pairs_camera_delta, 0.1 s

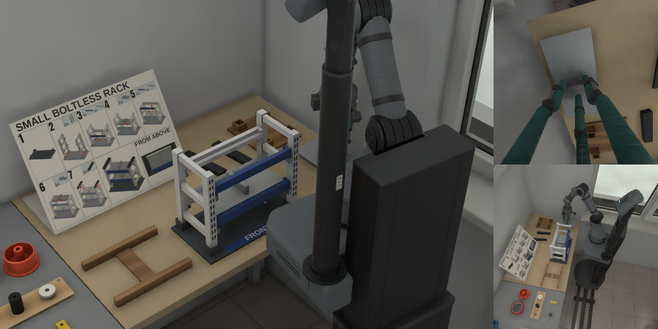R 247 -43 2147, 2 80 60, -36 57 -74, 40. Base. Camera 1311, -1 -80 -60

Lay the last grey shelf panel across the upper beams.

position x=+0 y=+14 z=+11 rotation rx=+0.1 ry=+0.0 rz=+0.0
